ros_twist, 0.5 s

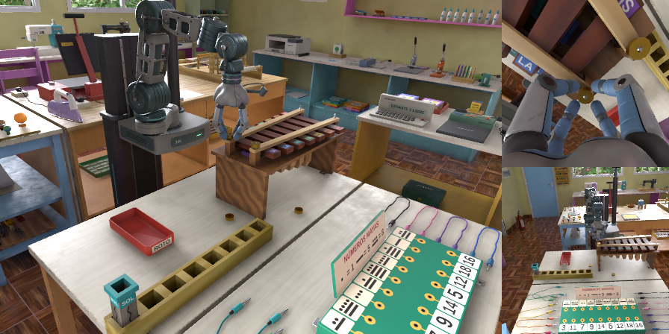R 501 -70 256, 0 0 -100, -4 -100 0, 35, tips 0 -27 157, 27 0 157, 0 27 157, -27 0 158. Base. Camera 1201 -846 642, -56 71 -44, 77 63 5

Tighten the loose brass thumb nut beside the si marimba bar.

twist: {linear: {x: -0.001, y: 0.000, z: 0.000}, angular: {x: 0.00, y: 0.00, z: 1.96}}
gripper: {position: 0.035}
thumb: {thumb_x: 0.000, thumb_y: 0.000, thumb_z: 0.000}
index: {index_x: 0.000, index_y: 0.000, index_z: 0.000}
middle: {middle_x: 0.000, middle_y: 0.000, middle_z: 0.000}
ring: {ring_x: 0.000, ring_y: 0.000, ring_z: 0.000}
cmd_vel: {linear: {x: 0.000, y: 0.000}, angular: {z: 0.000}}
